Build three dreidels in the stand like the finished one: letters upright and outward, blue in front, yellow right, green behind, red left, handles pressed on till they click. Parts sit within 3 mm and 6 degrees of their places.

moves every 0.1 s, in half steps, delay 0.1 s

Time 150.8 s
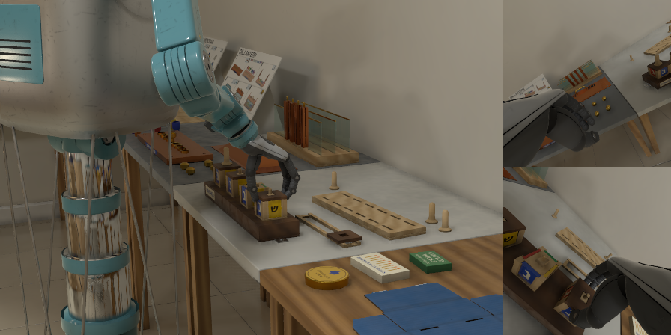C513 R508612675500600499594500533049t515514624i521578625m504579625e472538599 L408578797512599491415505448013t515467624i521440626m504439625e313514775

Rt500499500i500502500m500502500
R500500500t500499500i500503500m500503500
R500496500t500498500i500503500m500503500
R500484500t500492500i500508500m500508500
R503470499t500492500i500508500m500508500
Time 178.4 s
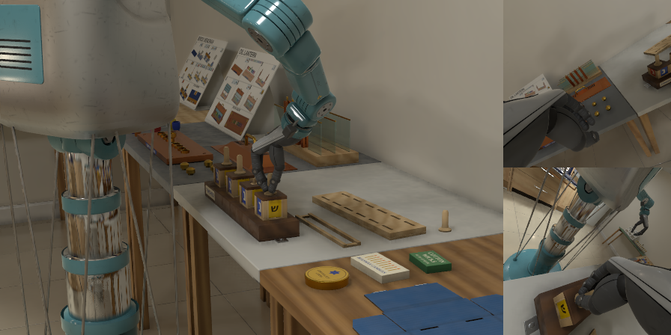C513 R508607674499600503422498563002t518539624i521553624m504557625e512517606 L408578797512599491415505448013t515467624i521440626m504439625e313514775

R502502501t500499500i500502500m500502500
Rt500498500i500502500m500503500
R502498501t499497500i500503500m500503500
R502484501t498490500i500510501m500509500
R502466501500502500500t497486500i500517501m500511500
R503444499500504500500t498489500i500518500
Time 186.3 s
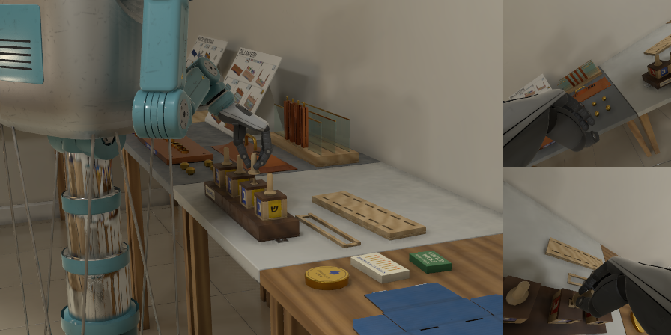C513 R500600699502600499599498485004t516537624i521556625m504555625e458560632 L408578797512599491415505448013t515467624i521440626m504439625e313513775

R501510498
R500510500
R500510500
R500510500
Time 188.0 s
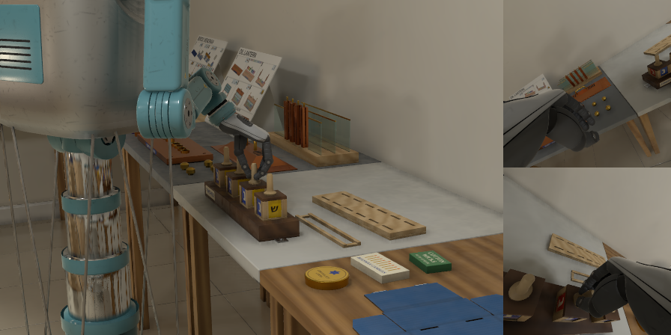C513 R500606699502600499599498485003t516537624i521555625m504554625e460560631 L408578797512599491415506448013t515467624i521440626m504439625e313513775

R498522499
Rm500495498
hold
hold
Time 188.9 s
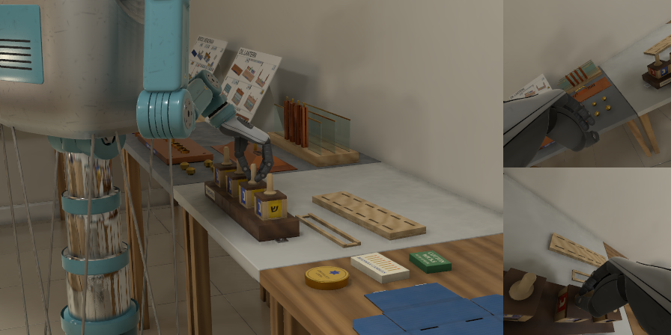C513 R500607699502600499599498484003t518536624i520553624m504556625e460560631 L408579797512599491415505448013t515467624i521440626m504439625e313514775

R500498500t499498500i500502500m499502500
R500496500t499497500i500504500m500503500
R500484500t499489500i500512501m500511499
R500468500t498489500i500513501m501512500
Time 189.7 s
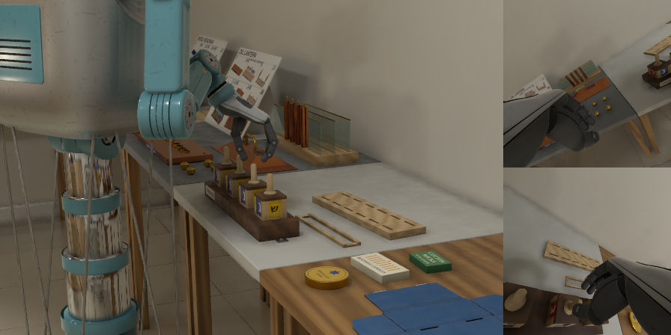C513 R500594700503600499599496484031t516524624i521570625m504570625e460560633 L408578797512599491415505448013t515467624i521440626m504439625e313514775

R534452547495500479500
R544452563494498472500
R554450575494498468500
R557448578495498466500e547504584
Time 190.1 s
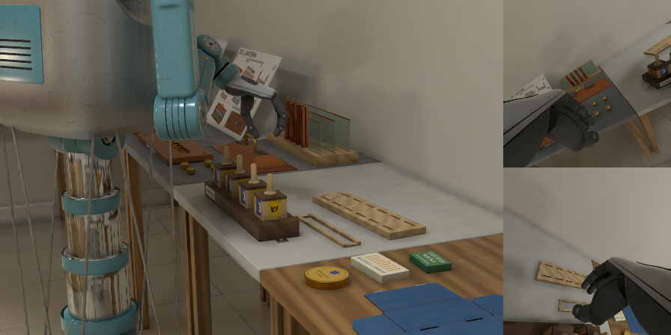C513 R509583711520598496597480485032t515523624i521570625m504570625e466563645 L408578797512599491415505448013t515467624i521440626m504439625e313514775

R551452571496500469500e545498575
R542462558496500473500
R527474539498498481500
R515484523499498488500
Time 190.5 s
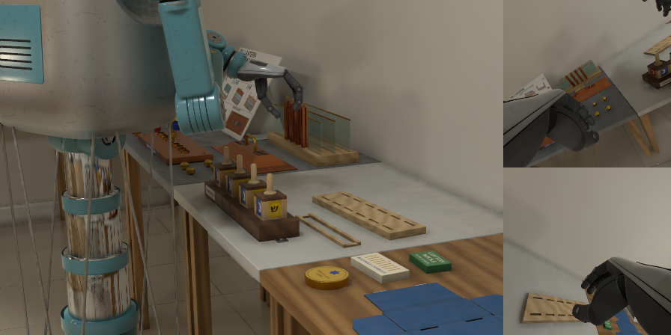C513 R520574725540591492590459486032t515523624i521570625m504570625e474563661 L408578797512599491415505448013t515467624i521440626m504439625e313513775

R508494511
hold
hold
hold
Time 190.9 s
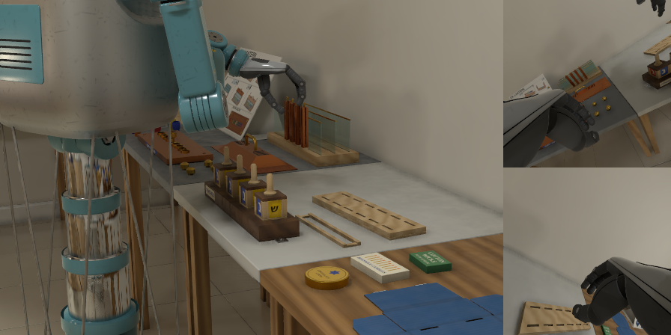C513 R521572727543590492589456487032t515523624i521570625m504570625e476563664 L408578797512599491415505448013t515467624i521440626m504439625e313514775

hold
hold
hold
hold
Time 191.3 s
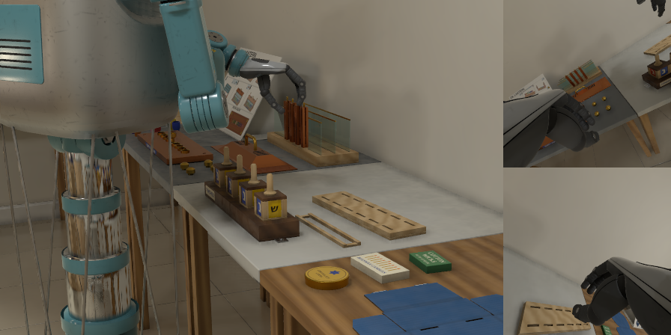C513 R521572727543590493589457487032t515523624i521570625m504570625e476563664 L408578797512599491415505448013t515467624i521440626m504439625e313514775

hold
hold
hold
hold
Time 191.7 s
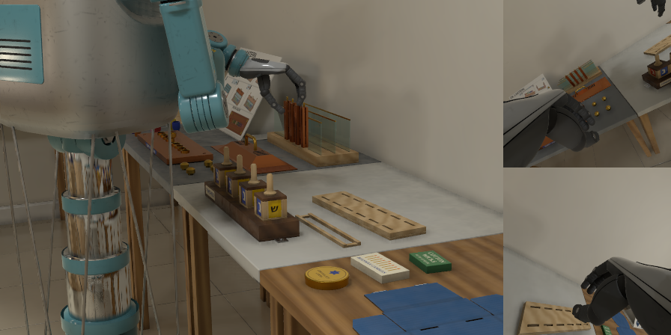C513 R521572727543590493589457487032t515523624i521570625m504570625e476563664 L408578797512599491415505448013t515467624i521440626m504439625e313513775

done
